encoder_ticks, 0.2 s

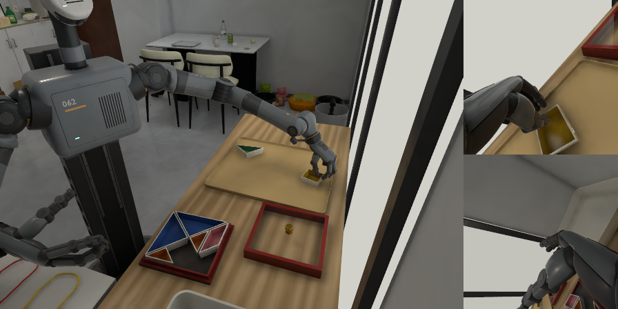R joints 8 35 11 101 -76 59 -125, 551 -195 373, 4 98 17, 92 3 -39, 96, tips 17 -13 122, 29 106 123, 6 107 125, -18 107 121. L joints 12 69 -18 68 74 -41 1, 552 640 52, 0 -2 -100, -98 -20 1, 13, tips 17 -32 123, 25 -62 124, 6 -63 124, -13 -40 66. Torso joints 669. Base. Camera 1044 -255 766, -64 56 -54, 67 74 -2
2134,2443,2168,3202,1183,2723,623,96,17,-13,122,29,106,123,6,107,125,-18,107,121,2183,2838,1838,2826,2890,1586,2055,13,17,-32,123,25,-62,124,6,-63,124,-13,-40,66,669,0,0,2048

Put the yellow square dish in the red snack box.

2134,2443,2169,3202,1184,2723,623,96,17,-13,122,29,106,124,6,107,125,-18,107,121,2189,2822,1831,2808,2886,1596,2044,7,17,-36,124,25,-57,125,6,-60,125,-13,-40,66,669,0,0,2048
